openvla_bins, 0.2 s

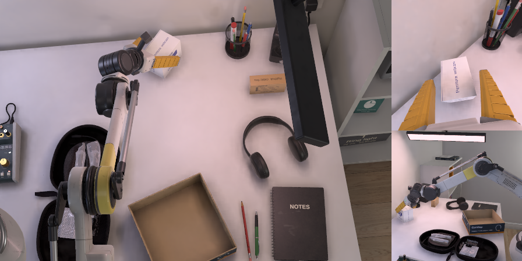R -112 -249 1696, 40 -28 87, 84 48 -23, 105. Camera 1553, -4 -38 -93

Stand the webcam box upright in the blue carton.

132 125 138 128 128 128 241
